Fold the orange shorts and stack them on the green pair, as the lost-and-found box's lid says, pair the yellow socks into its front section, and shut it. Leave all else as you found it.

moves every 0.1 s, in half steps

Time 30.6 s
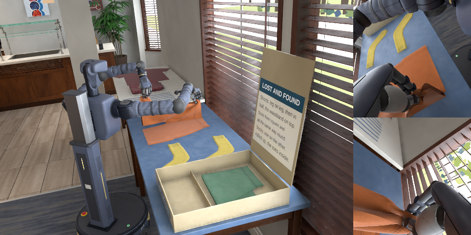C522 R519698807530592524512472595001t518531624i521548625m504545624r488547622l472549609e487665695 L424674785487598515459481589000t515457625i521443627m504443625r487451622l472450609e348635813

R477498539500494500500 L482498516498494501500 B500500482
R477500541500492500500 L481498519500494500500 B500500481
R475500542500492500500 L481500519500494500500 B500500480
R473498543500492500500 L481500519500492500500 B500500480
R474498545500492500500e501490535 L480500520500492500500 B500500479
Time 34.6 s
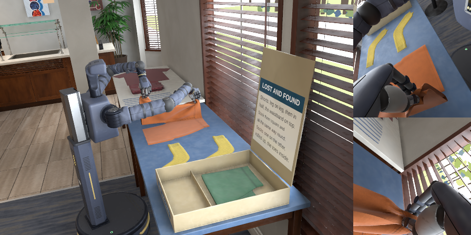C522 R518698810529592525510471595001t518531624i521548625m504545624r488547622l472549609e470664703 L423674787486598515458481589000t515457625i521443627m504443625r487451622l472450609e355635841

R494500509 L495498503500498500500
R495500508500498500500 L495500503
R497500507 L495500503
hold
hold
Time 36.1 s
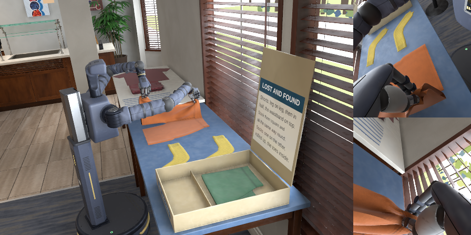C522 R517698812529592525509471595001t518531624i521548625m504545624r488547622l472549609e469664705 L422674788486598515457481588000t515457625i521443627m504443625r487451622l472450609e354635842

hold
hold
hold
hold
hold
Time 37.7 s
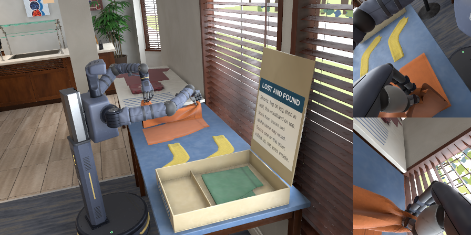C522 R519699800529592528502470595001t518531624i521548625m504545624r488547622l472549609e473667692 L429676768485597518467477592000t515457625i521443627m504443625r487451622l472450609e370631832

R507512460500492500500 L521524434501510502500e553498461
R507516460500490500500 L519528433499510503500e555504460
R507516460501490497500 L520532435500510504500e556506457
R506520461501492497500 L520538435502512503500e556510454
R506522461502492499500 L520544435501512502500e553516454
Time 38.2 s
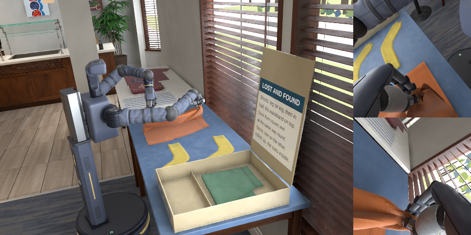C522 R521704789528591531493470595001t519531624i521548625m504545624r488547622l472549609e475672681 L434685750484596522477475594000t515457625i521443627m504443625r487451622l472450609e386632820

R507526462502490499500 L519548440501512502500e549520454
R504528466501490497500 L517550446502510503500e547524455
R505530471501492497500 L516552451502510503500e544526457
R504530473502492499500 L512554456502512503500
R504530476502492499500 L511556462501512502500e539550468
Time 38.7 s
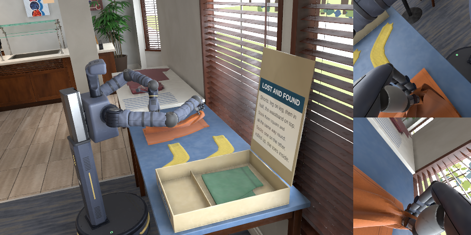C522 R522712780527590535485468594001t519531624i521548625m504545624r488547622l472549609e474679674 L439699735483595526489472595000t515457625i521443627m504443625r487451622l472450609e399639808

R503532479501492497500 L512558466499510503500e537570476
R504532483501492497500 L509556473500510504500e534578478
R503530486502492499500 L506554477502510503500e526574481
R500528488502494499500 L504550481501508502500e518558484
R499526491501494497500 L503548486501508502500e514548484
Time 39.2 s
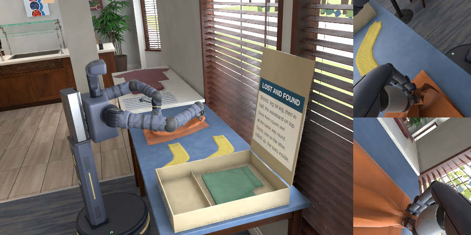C522 R523720775526589538478468592000t519531624i521548625m504545624r488547622l472549609e473685671 L441714727482594528498471596000t515457625i521443627m504443625r487451622l472450609e407658801

R500522493499494498500 L503542491501506502500e510546486
R500522496500494500500 L502538492501506502500e507538488
R499518498 L502530496501506502500
R499512498502498499500 L501524497
R499508498 L499514498
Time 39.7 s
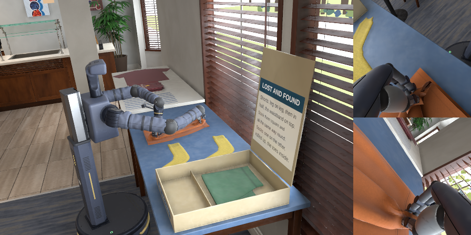C522 R523726774525588539473467591000t519531624i521549625m504545624r488547622l472549609e472688671 L442724726482594530504470595000t515457625i521443627m504443625r487451622l472450609e409667798

R500502500
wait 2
Rt501538482 Lt505459476i498529487m500511495
Rt500528488i498488494m500500498r499507501l498507501 Lt503473486i499518492m500504497r500493501l498493501
Rt497505498i500510500m499515501r499521502l497518502 Lt501502497i500496498m500490499r499483501l498484502
Rt496486501i501527502m500526502r499530501l500528500 Lt499525500i500483499m500486500r499475500l500475500
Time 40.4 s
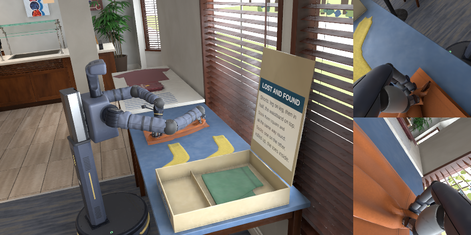C522 R523726774525588539473467591002t518534623i517552625m504550624r487555623l470556610e472689671 L442725726482594530504470595001t516457624i522443627m504440625r487445623l471443610e409667798

Rt497481501i503524500m500529501r500519499l502522499 Lt499528500i498484499m500483501r501482499l501481500
Rt498480502i503521499m500519500r501508498 Lt499526500i499481499m500487501l500487499
Rt500492500i501507498r501504498l502505499 Lt500510499i500492499r501493499l501493499
Rt500499500i500502500r501504499 Lt500502500m500498500
hold
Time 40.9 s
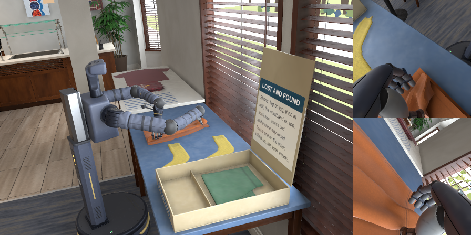C522 R523726774525588539473467591047t515515624i521578625m504577625r487576621l473579609e472689671 L442725726482594530504470595048t515485624i521422625m504422625r488423622l472421610e409667798

Lt500499501
Lt500499500
hold
R500500500497500499500
R498502501494500502500 L500502500493500497500
R498502501488500503500 L501504502488498493500
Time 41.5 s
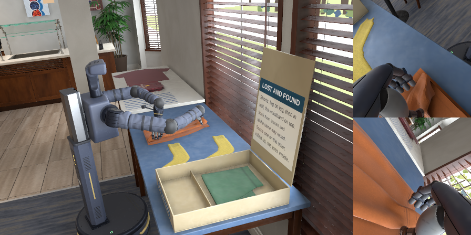C522 R523726774525590536474470592046t515516624i521577626m504578625r488578621l473580609e473688672 L442725726484595527503473596046t515484624i521422625m504423625r487422621l472420609e408668799

R498502501482500505500 L500506504485496491500
R499502503478500507500 L498506504481496489500
R499504503478500507500 L498506504478494488500
R498504501475500506500 L499508503477494486500
R498504501475500506500 L499510503479496485500
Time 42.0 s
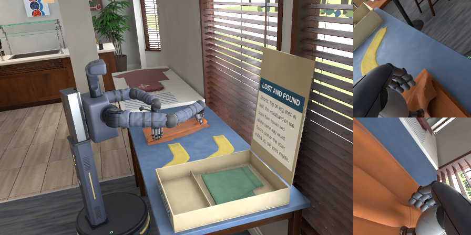C522 R523728774519597516475489596046t515516624i521577626m504578625r488578621l473580609e474682681 L442727726494600508496492600046t515484624i521422625m504423625r487422621l472420609e403674810

R500502500478500507500 L499508503480496487500
R500504500482500505500 L501506502482496490500
R498502501486500504500 L501504502486496493500e482514524
R498502501492500503500
hold
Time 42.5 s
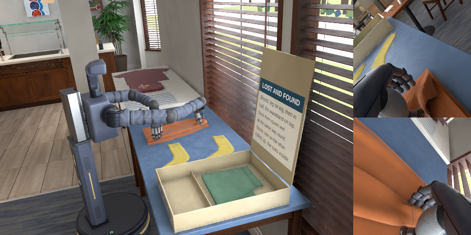C522 R522729773515599504475500597046t515516624i521577626m504578625r488578621l473580609e473678689 L443729726501600495493505600046t515484624i521422625m504423625r487422621l472420609e398679817

L499500498500500500500
hold
hold
R503500493 L500502493
R507500486 L500502486
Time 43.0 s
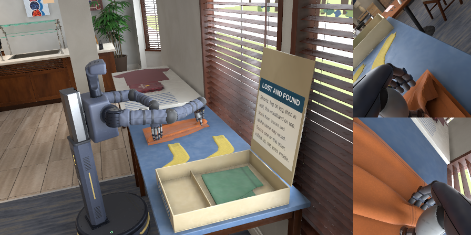C522 R523729772515599504475500597046t515516624i521577626m504578625r488578621l473580609e473678689 L443729725501600495493505600046t515484624i521422625m504423625r487422621l472420609e399679816

R510500482 L500500478
R510500479 L503500475
R513500475e504494488 L502500473
R514500474 L502500473
R514498474 L502500470
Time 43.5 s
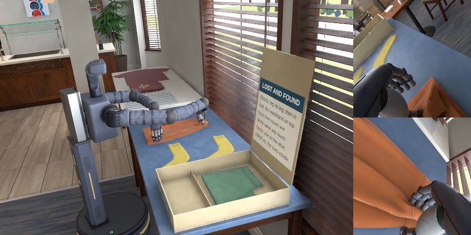C522 R526728766515599504475500597046t515516624i521577626m504578625r488578621l473580609e474678685 L443729717501600495493505600046t515484624i521422625m504423625r487422621l472420609e402679811

R513500472 L501502468
R515500471 L501502468
R514500474 L502500470
R511500476 L502500473
R511500476 L501500476
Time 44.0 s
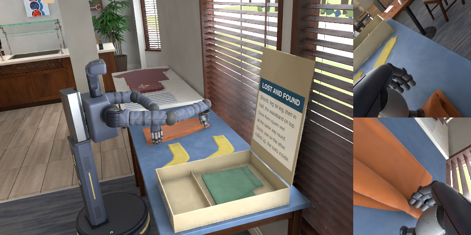C522 R530729759515599504475500597046t515516624i521577626m504578625r488578621l473580609e474678682 L444729709501600495493505600046t515484624i521422625m504423625r487422621l472420609e405679805

R511500481 L500500478
R507500486 L501500483
R503500493 L499500491
hold
hold
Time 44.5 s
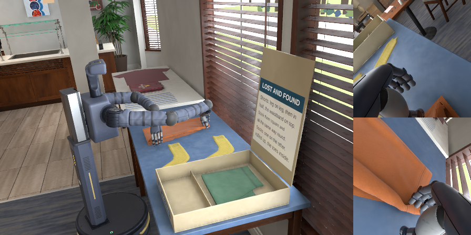C522 R531729756515599504475500597046t515516624i521577626m504578625r488578621l473580609e474678681 L444729706501600495493505600046t515484624i521422625m504423625r487422621l472420609e407680802

hold
R499488498 L501482502
R499476498 L499464503e500474507
R500468496 L499452506
R498464494 L497446507
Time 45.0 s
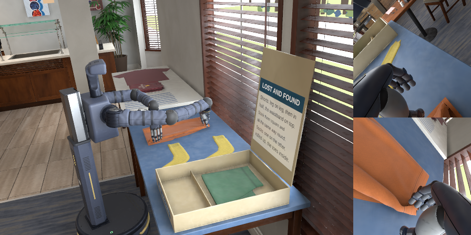C522 R531723755515599504475500597046t515516624i521577626m504578625r488578621l473580609e474676680 L444721707501600495493505600046t515484624i521422625m504423625r487422621l472420609e407675803

R498462494 L497450509500494500500
R497462492498500501500e503474493 L497456514500488500500
R496464491498502501500 L496460517501480502500
R493466490499504503500 L496460519501472502500
R490466485499506506500 L495462522501468502500e485450524
